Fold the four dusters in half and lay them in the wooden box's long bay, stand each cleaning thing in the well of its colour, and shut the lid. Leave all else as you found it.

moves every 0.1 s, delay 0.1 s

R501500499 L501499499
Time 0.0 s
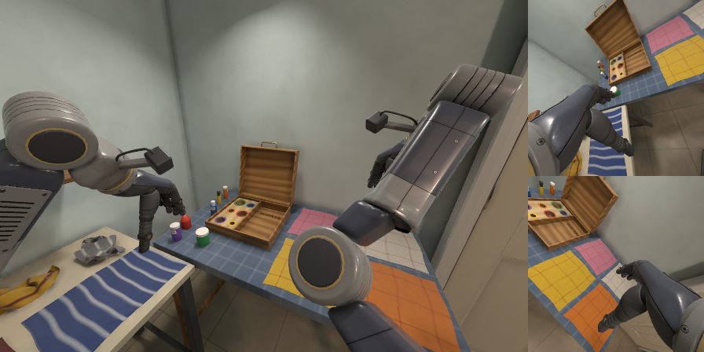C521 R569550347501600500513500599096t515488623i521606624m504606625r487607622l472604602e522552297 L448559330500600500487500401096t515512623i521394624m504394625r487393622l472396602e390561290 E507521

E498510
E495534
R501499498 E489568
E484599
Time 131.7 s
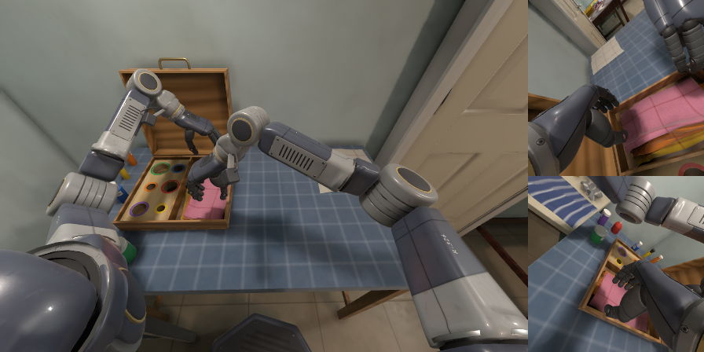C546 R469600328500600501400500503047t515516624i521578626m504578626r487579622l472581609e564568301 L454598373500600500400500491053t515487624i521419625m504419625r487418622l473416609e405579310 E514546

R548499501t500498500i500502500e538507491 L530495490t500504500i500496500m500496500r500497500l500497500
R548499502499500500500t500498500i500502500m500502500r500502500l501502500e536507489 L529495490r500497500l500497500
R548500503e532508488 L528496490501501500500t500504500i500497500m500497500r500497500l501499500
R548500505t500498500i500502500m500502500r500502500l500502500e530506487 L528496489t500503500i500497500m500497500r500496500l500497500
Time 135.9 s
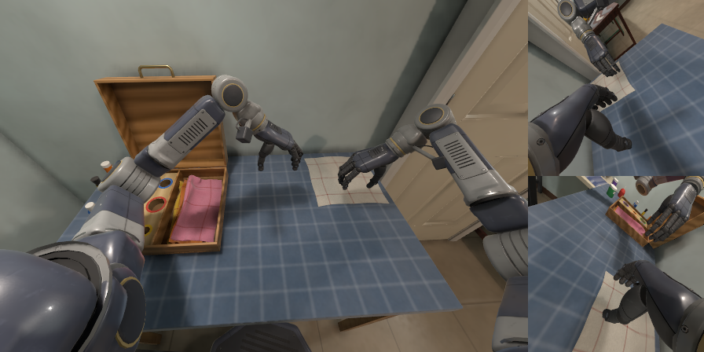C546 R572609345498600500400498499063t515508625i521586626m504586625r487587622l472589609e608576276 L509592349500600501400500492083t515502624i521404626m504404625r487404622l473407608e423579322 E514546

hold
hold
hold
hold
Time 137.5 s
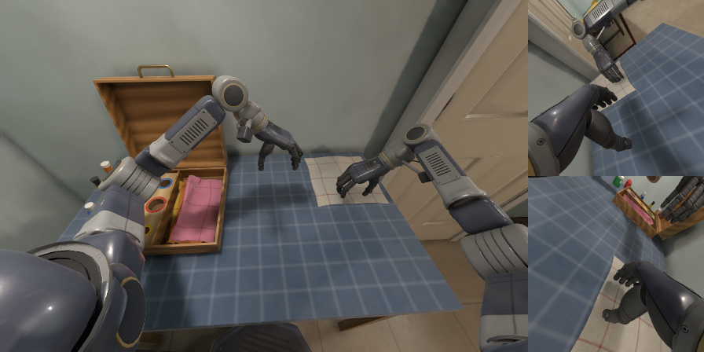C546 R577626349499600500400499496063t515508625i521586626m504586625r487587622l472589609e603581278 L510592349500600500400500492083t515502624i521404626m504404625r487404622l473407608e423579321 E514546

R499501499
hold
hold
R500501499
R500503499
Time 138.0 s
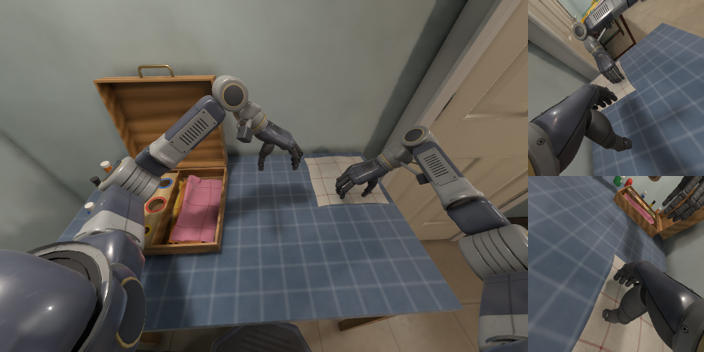C546 R576627349499600500400499496063t515508625i521586626m504586625r487587622l472589609e603582278 L510592349500600500400500492083t515502624i521404626m504404625r487404622l473407608e423579321 E514546

R500503499
R499502499
R499501499
hold
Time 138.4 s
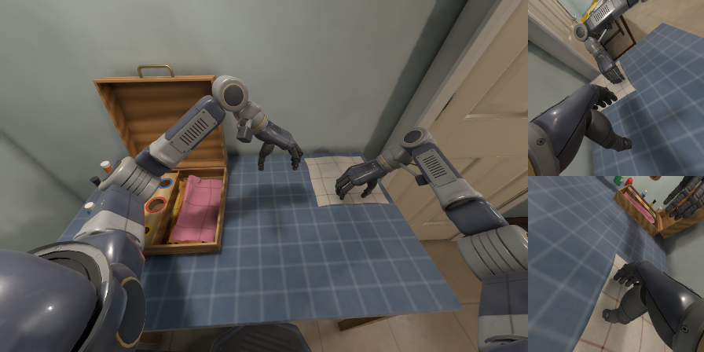C546 R576628349499600500400499496063t515508625i521586626m504586625r487587622l472589609e603582278 L510592349500600500400500492083t515502624i521404626m504404625r487404622l473407608e423579321 E514546

hold
R500500498
R500502498
R500503499
R499504499
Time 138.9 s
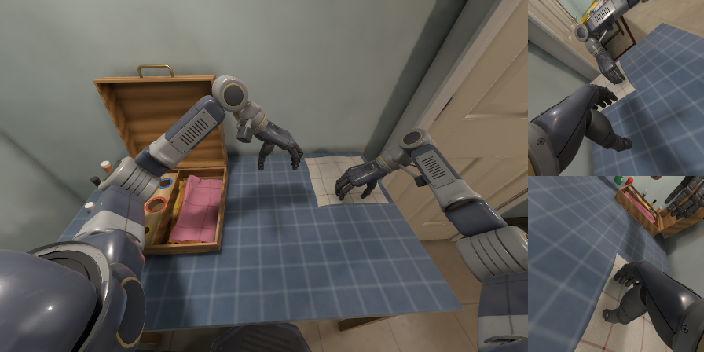C546 R577629349499600500400499496063t515508625i521586626m504586625r487587622l472589609e603583278 L510592349500600500400500492083t515502624i521404626m504404625r487404622l473407608e423579321 E514546

R499504499t500499500
R500505499
hold
hold
Rt500504500i500499500m500499500r500494500l500494500
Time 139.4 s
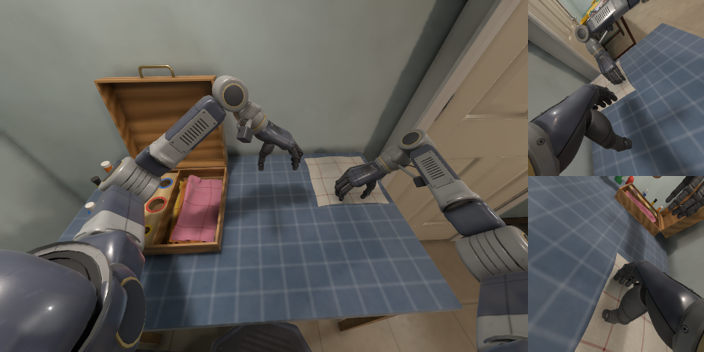C546 R577630349499600500400499496064t515507624i521586626m504586625r487587622l472589609e603583279 L510592349500600500400500492083t515502624i521404626m504404625r487404622l473407608e423579321 E514546

R500504499t500511500i500495500m500497500
Rt501517499i500492500m500495500
Rt501519499i500491500l500499499
Rt501526497i500489499m500492499r500498500l500498500
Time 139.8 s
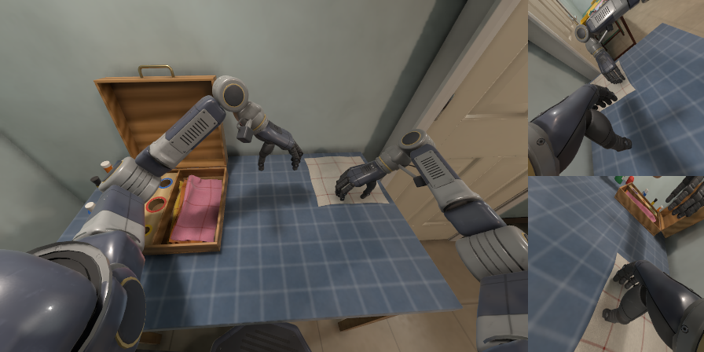C546 R577630349499600500400499496058t515510624i521582626m504585625r487581622l472583609e602583279 L510592349500600500400500492083t515502624i521404626m504404625r487404622l473407608e423579321 E514546

R499503499t501521497m500493499r500496500l500496500
Rt501516498m500493499r500493500l500494500
Rt501508499i500496500m500495500r500492500l500492500
R498503498t500502500i500498500r500495500l500495500
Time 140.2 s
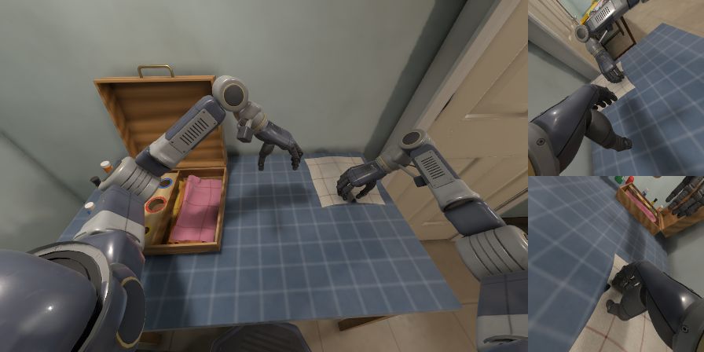C546 R577630349499600500400499496034t515526623i521573625m504576624r487576622l472578609e602583279 L510592349500600500400500492083t515502624i521404626m504404625r487404622l473407608e423579321 E514546

Rt500497501i500502501m500501501r500501500l500501500
Rt500492501i500505501m500504501r500506500l500506500
R499503499t500490501i500507501m500505501r500507500l500507500
Rt500488501i500508500
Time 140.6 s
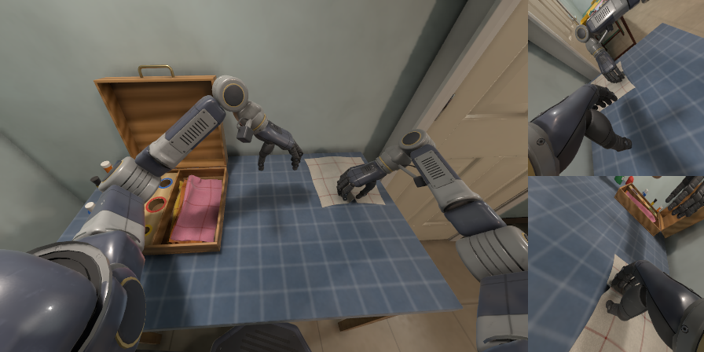C546 R577630349499600500400499496036t515524623i521573625m504576625r487577622l472578609e603583278 L510592349500600500400500492083t515502624i521404626m504404625r487404622l473407608e423579321 E514546

Rt500487501i500508500m500503500
Rt500487501i500506500m500503500
Rt499486501
R502504498t499486501i500499500m500501500
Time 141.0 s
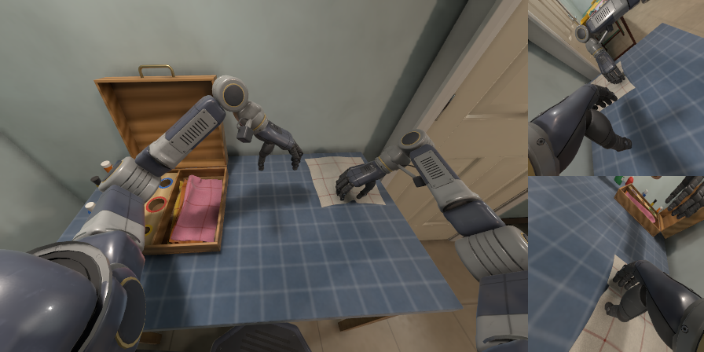C546 R576630349499600500400499496046t516520624i521581625m504580625r487580622l472581609e603583279 L510592349500600500400500492083t515502624i521404626m504404625r487404622l473407608e424579321 E514546

Rt499485501i500498500
R503505499t500498500i500499500r500496500l501496500
Rt500506500i500497500m500498500
Rt500511498i500495499m500497499
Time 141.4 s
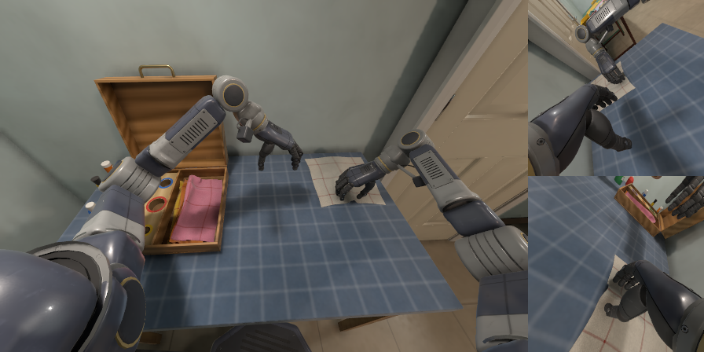C546 R576630350499600500400499496046t515519624i521580625m504580625r487578622l472579609e603583279 L510592349500600500400500492083t515502624i521404626m504404625r487404622l473407608e424579321 E514546

Rt501512498i500493499m500496499r500498500
Rt501519496i500490499m500493499r500498500l500498500
Rt501516497r500497500
Rt502520495i500490499m500494500r500497500l500497500
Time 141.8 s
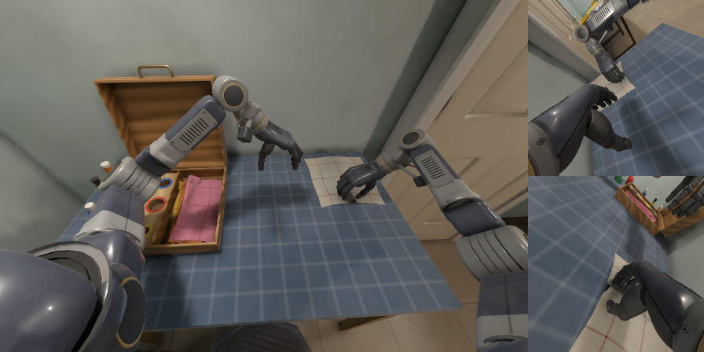C546 R577630350499600500400499496029t515530622i521574625m504574624r487575622l473577609e602583279 L510592349500600500400500492083t515502624i521404626m504404625r487404622l473407608e423579321 E514546

Rt501508498m500495500r500495500l500495500
R501504498t499483504i500500501m500500501r500499500l500499500
R500500499500500500500
hold
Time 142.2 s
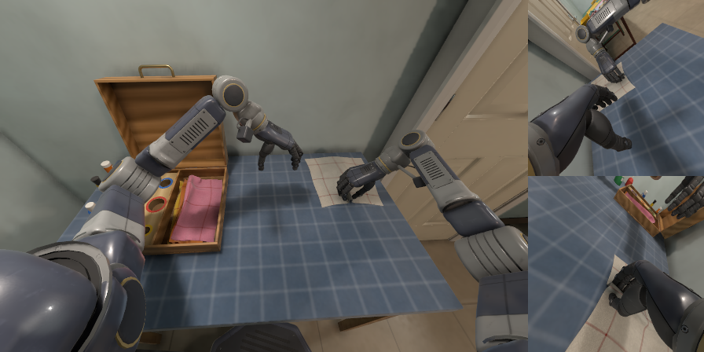C546 R576630349498600500400498496025t516530623i521570625m504571625r487572622l473574609e602583279 L510592349500600500400500492083t515502624i521404626m504404625r487404622l473407608e423579321 E514546

Rt499490502i500502501
R501501499t499491501i500501500
Rt499490501
Rt499490501
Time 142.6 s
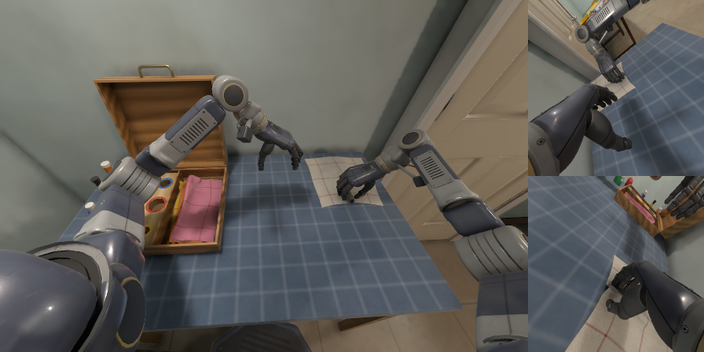C546 R576629349498600500400498496032t515525624i521572625m504572625r487572622l473574609e602583279 L510592349500600500400500492083t515502624i521404626m504404625r487404622l473407608e423579321 E514546

Rt499491501
Rt500499501i500499500r500495500l500494500
R501503499t500506499i500496499m500498499
R501504499t501511498i500493499m500497499
Rt501512498r500498500
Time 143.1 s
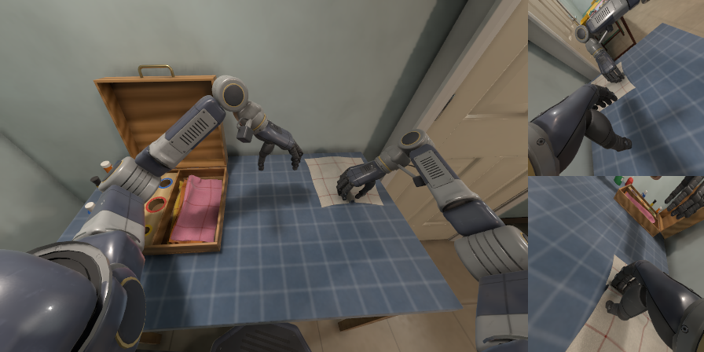C546 R576629350498600500400498496031t515525624i521571625m504571625r487568622l473570609e602583279 L510592349500600500400500492083t515502624i521404626m504404625r487404622l473407608e423579321 E514546

R499504498t501509498m500498500r500498500l500499500
Rt500505499i500499500l500498500
Rt501503500r500498500
R497504499t501501500i500501500l500498500
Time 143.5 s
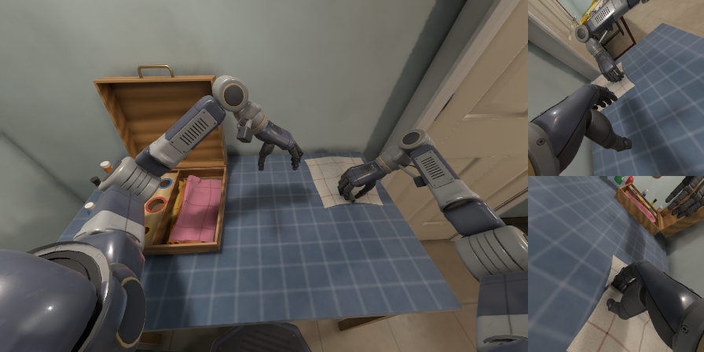C546 R577630350499600501400499496024t515528623i521566624m504568624r487566622l473568609e602583279 L510592349500600500400500492083t515502624i521404626m504404625r487404622l473407608e423579321 E514546

Rt501504499i500500501m500499500r500498500
Rt500504499
Rt501510498i500497499m500498500
Rt502518495i500493497m500496499l500499500
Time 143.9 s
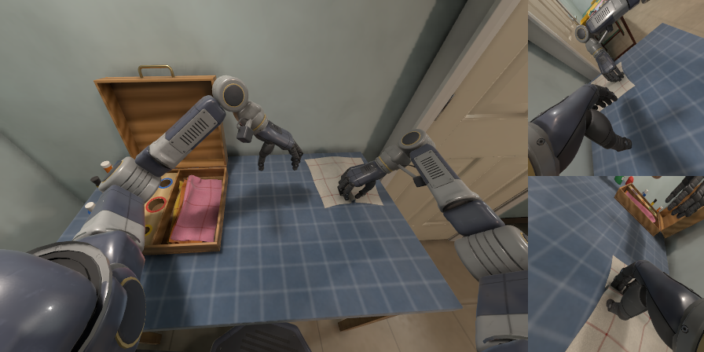C546 R577630350499600500400499496024t515527623i521565625m504567624r487564622l473566609e602583279 L510592349500600500400500492083t515502624i521404626m504404625r487404622l473407608e423579321 E514546

Rt503529490i499487496m500493498
Rt504534485i499485495m501492497r500499500
Rt503522489i499488496m501493498r500498500l500498500
R500503499t502518491i500488496m500494499r500497500l500497500
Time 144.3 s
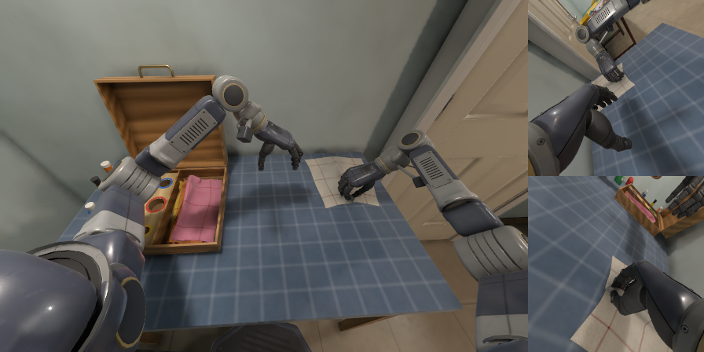C546 R576630349498600500400498496000t516545618i521559623m504560622r487563622l472565609e602583279 L510592349500600500400500492083t515502624i521404626m504404625r487404622l473407608e423579321 E514546

R499504499t502516493r500497500l500497500
R499505499t502514495i500489497r500497500l500497500
Rt501510497i499490498m500497500r500497500l500497500
R499505498t500506499i499493499m500498501r500497500l500497500
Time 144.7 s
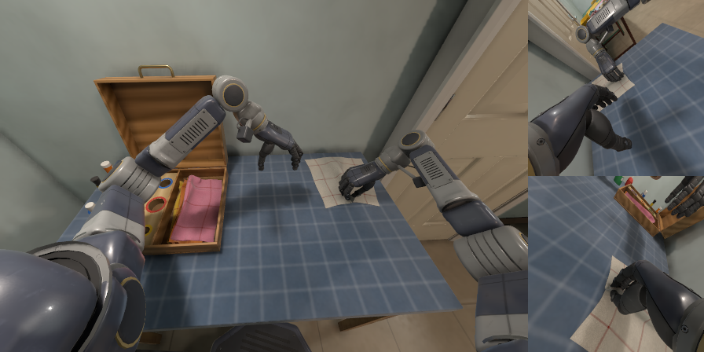C546 R576630350498600500400498496000t517546620i521559624m504558623r487559622l472561609e602583279 L510592349500600500400500492083t515502624i521404626m504404625r487404622l473407608e423579321 E514546

Rt500501500i499495499m500499500
Rt500499501i500497499m500500501r500497500l500498500
Rt500497501i500498500l500498500
Rt500496502i500500501m500501501
Rt500496502m500502501
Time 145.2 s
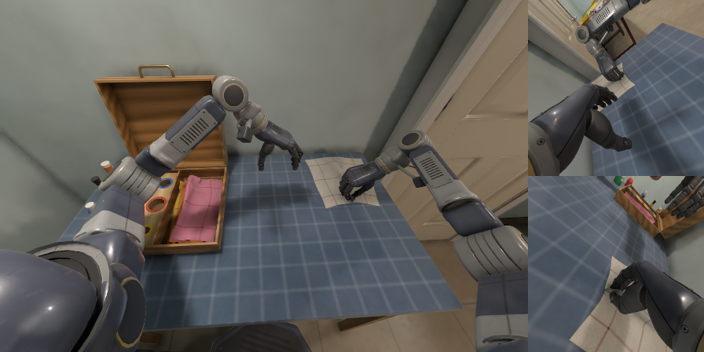C546 R576630350498600500400498496000t516542622i521557624m504557624r487555622l472558609e602583279 L510592349500600500400500492083t515502624i521404626m504404625r487404622l473407608e423579321 E514546

Rt500496502i500502501
Rt500496502l500499500
Rt500495502r500499500
Rt500497501i500501501m500501501
Rt500502499i500498500m500499500
Rt501507497i500495499m500498499
Rm500498499
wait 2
R501505499l500499500
R501501499
R501497498t501508498
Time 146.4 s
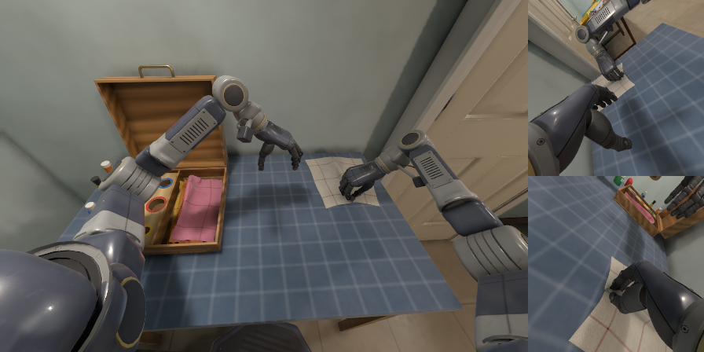C546 R576630350498600500400498496000t516542622i521556624m504556624r487554622l472555609e602583279 L510592349500600500400500492083t515502624i521404626m504404625r487404622l473407608e423579321 E514546

R501493498m500499500r500499500
R500490498
Rt501508497i500494498m500498500l500499500
R499497499i500493498r500499500
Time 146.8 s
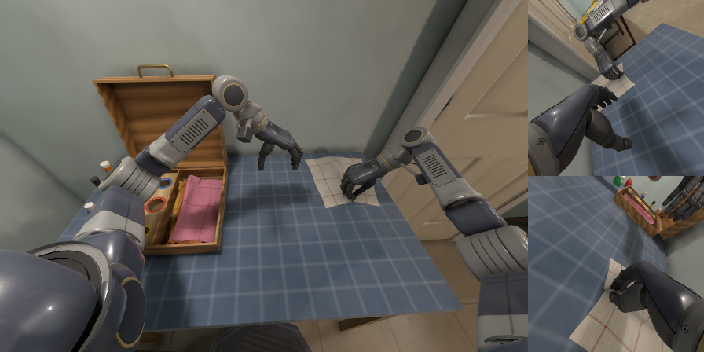C546 R576627349498600500400498496000t516543622i521557625m504557624r487553622l472555609e602582278 L510592349500600500400500492083t515502624i521404626m504404625r487404622l473407608e423579321 E514546

Rm500497499
Ri499493498r500499500
hold
hold
R500497493t501509497l500499500 L502500499
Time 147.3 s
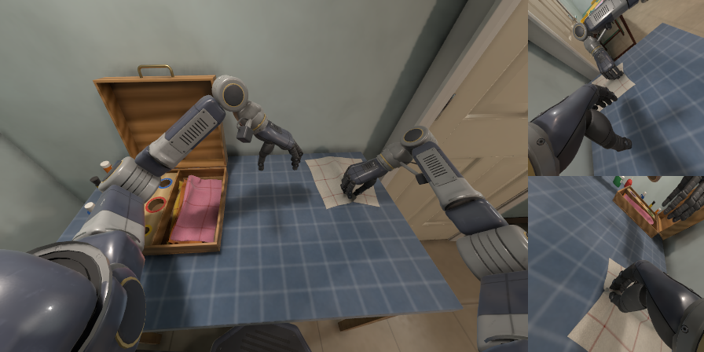C546 R576627349498600500400498496000t516543623i521556625m504555624r487552622l472554609e602582278 L510592349500600500400500492083t515502624i521404626m504404625r487404622l473407608e423579321 E514546

R500494487 L505501499
R500492481r500499500 L509503498
R500490476 L512504498
R500490474i500492497 L515504499
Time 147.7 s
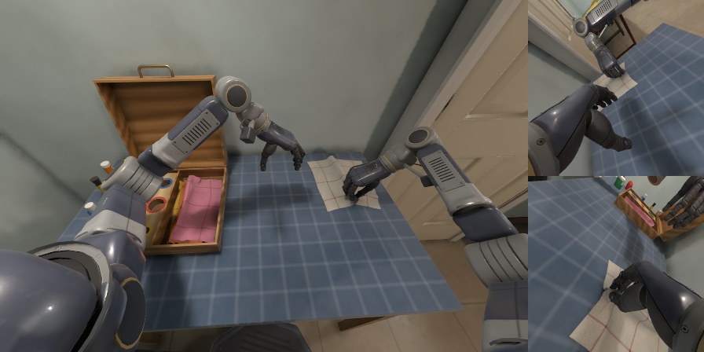C546 R576624343498600500400498496000t516543623i521557625m504555624r487552622l472553609e607585272 L513593349500600500400500492083t515502624i521404626m504404625r487404622l473407608e426579322 E514546

R500491474500500499500e513503482 L517504499
R500494476 L520506498
R500495477 L522506499500501500500
R500496478 L524507499
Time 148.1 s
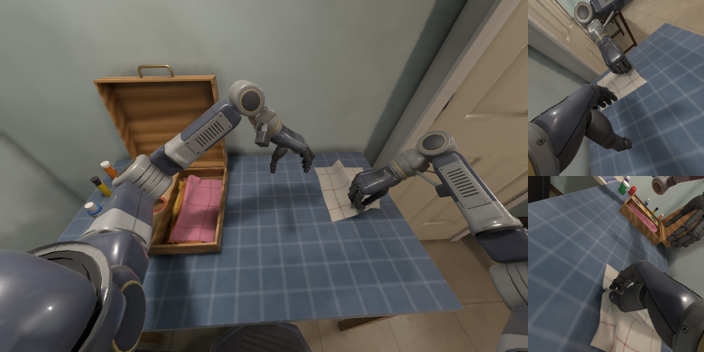C546 R576621334499600501400499496000t516543623i522556625m504555624r487551622l472553609e612586265 L519595349500600500400500492083t515502624i521404626m504404625r487404622l473407608e430579323 E514546

R500497479 L526507499
R500497480499501500500 L528508499e520496505
R500497480 L529508499
R499498481 L529508499
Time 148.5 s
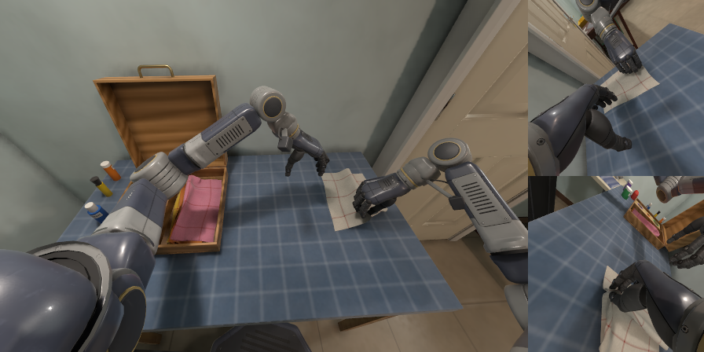C546 R576620325499600500400499497000t516543623i522556625m504555624r487551622l472553609e614590258 L531599349499600500400499493083t515502624i521404626m504404625r487404622l473407608e439579326 E514546

R499498482e505503486 L529509499500501499500
R500497482 L528509499
R500497482 L527509499
R499498483 L526508500
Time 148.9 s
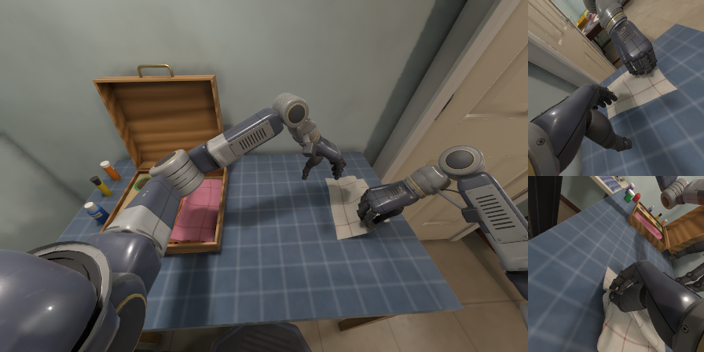C546 R576619316499600500400499497000t516543623i522556625m504555624r487551622l472553609e616592249 L546603348500600499400500494083t515502624i521404626m504404625r487404622l473407608e452578327 E514546

R499498483 L526508500
R499498483 L526508500501501499500
R499498484e505496486 L526509500e523497498
R500498485e508490485 L526509501e524496497
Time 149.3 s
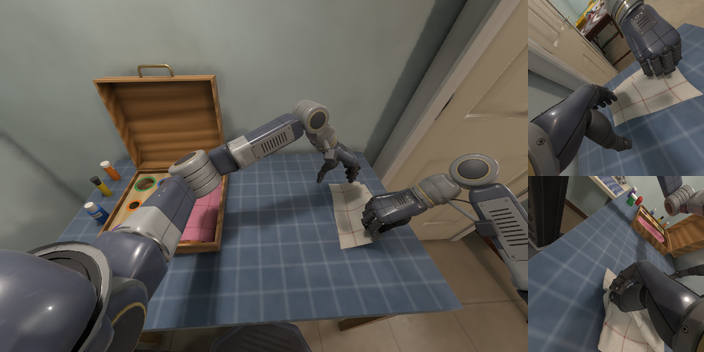C546 R576618310499600500400499497000t516543623i522556625m504555624r487551622l472553609e617594245 L556607349500600500400500495083t515502624i521404626m504404625r487404622l473407608e460578326 E514546

R500498485e506494486 L525509501500500499500e525498495
R499499486e502500489 L524509500e524499495
R499499488m501498500 L521508501
R499499491 L517506501501501499500
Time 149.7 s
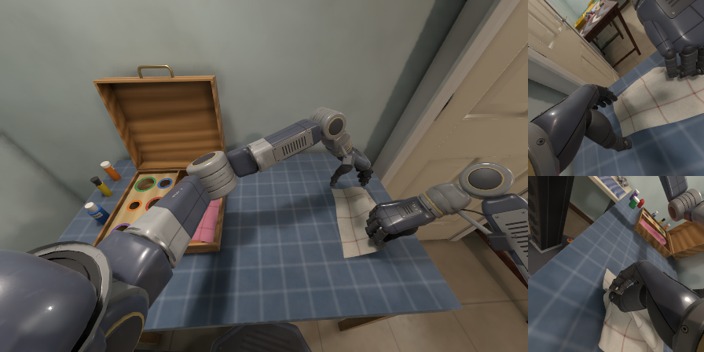C546 R576618303499600500400499497000t516543623i522556625m504555624r487551622l472553609e619592238 L569612349501600500400501495083t515502624i521404626m504404625r487404622l473407608e473577324 E514546

R499499493 L512504500
Rm500498499 L505502499500500499500
R499499498
R499499499500501499500
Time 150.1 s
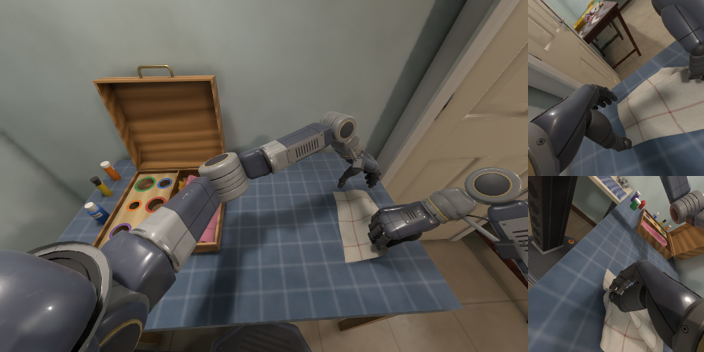C546 R576618301499600500400499497000t516543623i522556625m504555625r487551622l472553609e619593236 L574614350501600500400501496083t515502624i521404626m504404625r487404622l473407608e476577322 E514546

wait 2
L499499499
hold
R498499500
L498498500
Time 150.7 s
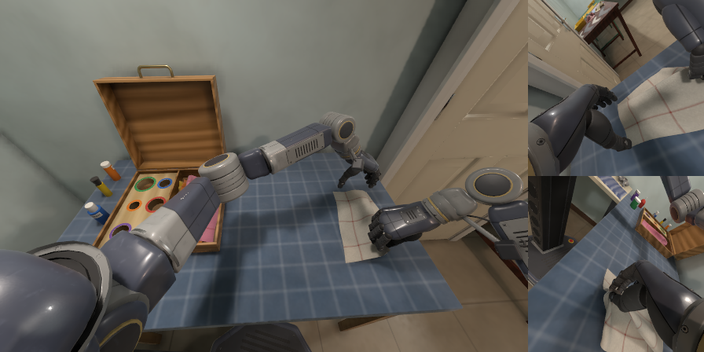C546 R576618301500600500400500498000t516543623i522556625m504554624r487551622l472553609e619593236 L574614350502600500400502496083t515502624i521404626m504404625r487404622l473407608e476577322 E514546

hold
hold
hold
L500501499500500498500
L502502499500500496500
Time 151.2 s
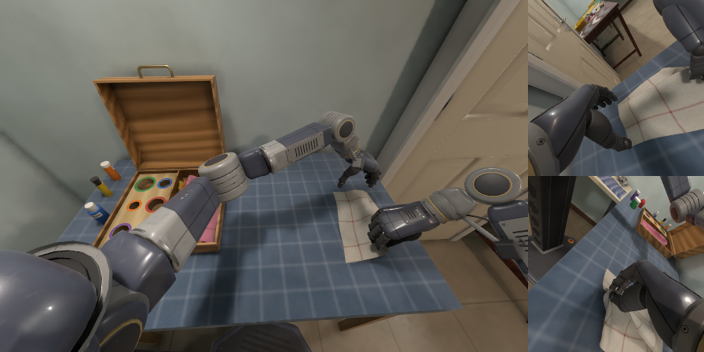C546 R576618301500600500400500498000t516543623i522556625m504554624r487551622l472553609e619593236 L574613350502600500400502496083t515502624i521404626m504404625r487404622l473407608e476576322 E514546

L503504499501500494500
L504506500501500492500
L504508500500500491500
L504509499500500490500
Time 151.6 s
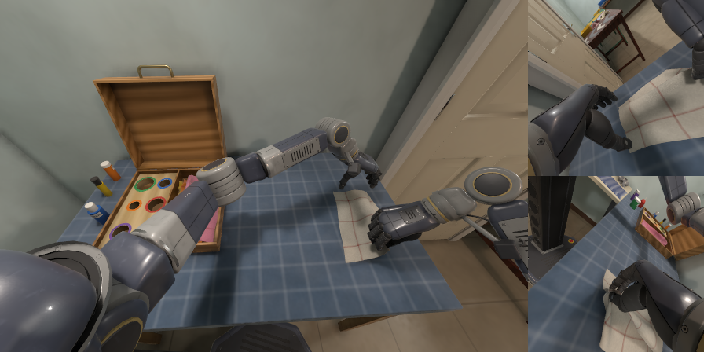C546 R576618301500600500400500498000t516543623i522556625m504554624r487551622l472553609e619593236 L576616350512599501401512496083t515502624i521404626m504404625r487404622l473407608e473583322 E514546

L503510499501500490500
L502511499501500490500
L501512500501500492500
L500512500500500495500
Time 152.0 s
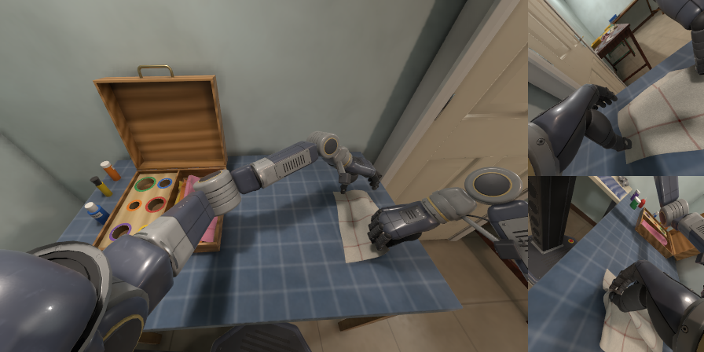C546 R576618301500600500400500498000t516543623i522556625m504554624r487551622l472553609e619593236 L578621350526596501404526496083t515502624i521404626m504404625r487404622l473407608e469591320 E514546

L500510499500500497500
L500507499500500498500
L499503499
L499501499500500499500
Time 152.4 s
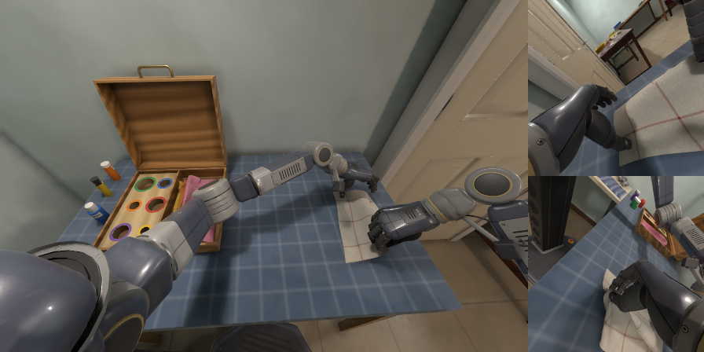C546 R576618301500600500400500498000t516543623i522556625m504554624r487551622l472553609e619593236 L579625350530595501405530496083t515502624i521404626m504404625r487404622l473407608e469594318 E514546

hold
hold
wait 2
L499500499
L499501499
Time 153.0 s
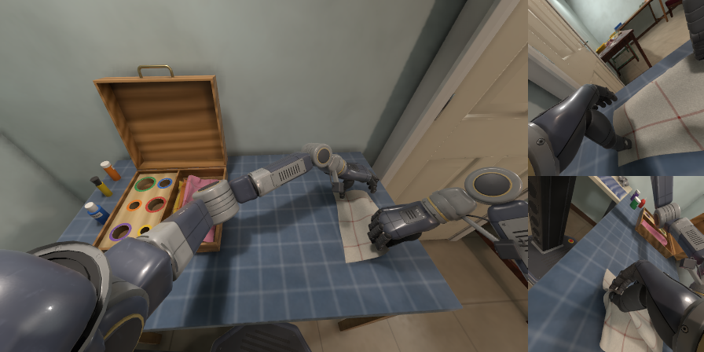C546 R576618301500600500400500498000t516543623i522556625m504554624r487551622l472553609e619593236 L579625350531595501405531496083t515502624i521404626m504404625r487404622l473407608e469594318 E514546

L500501499
L500501499
L499501499
L495501499
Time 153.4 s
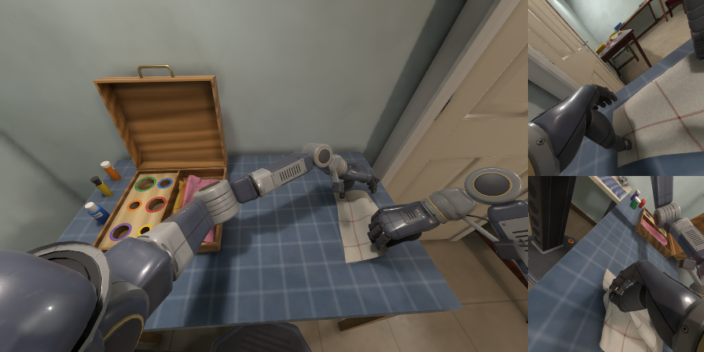C546 R576618301500600500400500498000t516543623i522556625m504554624r487551622l472553609e619593236 L579626350531595501405531496083t514503624i521404626m504404625r487404622l473407608e469594318 E514546

L490502498
L488502498t501501500
L488503498t501504500
L488503499t502506499
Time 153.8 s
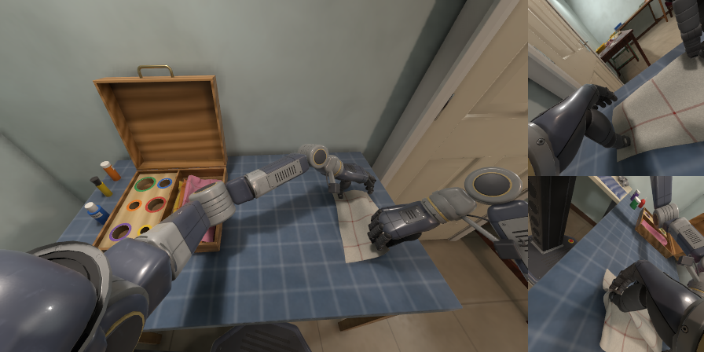C546 R576618301500600500400500498000t516543623i522556625m504554624r487551622l472553609e619593236 L576626350531595501405531496077t514497625i521404626m504404625r487404622l473407608e466596318 E514546

L487503499t502509499
L487504499t501511499
L487504498t501513498
L487505499t501515498
